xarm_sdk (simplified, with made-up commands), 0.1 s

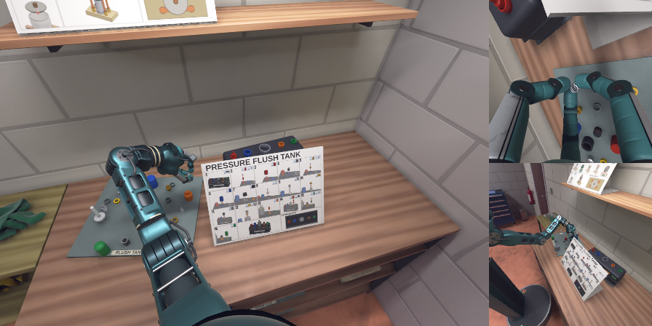R 632 194 192, 34 -32 -88, -65 59 -47, 8, tips 0 -9 150, 13 8 152, -11 6 152. Base. Camera 111 0 751, 71 0 -70, 0 -100 0
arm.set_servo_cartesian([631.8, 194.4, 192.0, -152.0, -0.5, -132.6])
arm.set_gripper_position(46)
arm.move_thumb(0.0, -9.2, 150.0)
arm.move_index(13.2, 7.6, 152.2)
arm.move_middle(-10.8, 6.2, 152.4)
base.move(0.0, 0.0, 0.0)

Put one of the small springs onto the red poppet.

arm.set_servo_cartesian([681.2, 180.8, 209.9, -151.6, -0.2, -128.1])
arm.set_gripper_position(0)
arm.move_thumb(0.0, -9.4, 150.6)
arm.move_index(6.8, 3.9, 149.4)
arm.move_middle(-4.1, 3.0, 148.9)
